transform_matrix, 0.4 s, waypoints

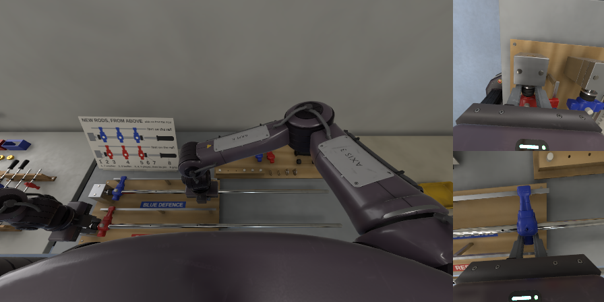R 320 88 80, 1 0 -100, 1 -100 0, 19. L 215 490 84, 0 0 -100, 100 0 0, 27. Base. Head 0 56. Camera 125 4 712, 56 0 -83, 0 -100 0
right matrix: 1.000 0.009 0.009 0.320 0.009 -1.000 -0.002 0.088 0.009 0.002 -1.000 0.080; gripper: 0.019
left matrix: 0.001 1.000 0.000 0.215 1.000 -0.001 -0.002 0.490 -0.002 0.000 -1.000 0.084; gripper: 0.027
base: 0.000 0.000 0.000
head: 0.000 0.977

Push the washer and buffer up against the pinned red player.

right matrix: 1.000 0.009 0.013 0.320 0.009 -1.000 -0.002 0.088 0.013 0.002 -1.000 0.081; gripper: 0.011
left matrix: 0.001 1.000 -0.001 0.215 1.000 -0.001 -0.003 0.483 -0.003 -0.001 -1.000 0.084; gripper: 0.018
head: 0.001 0.975
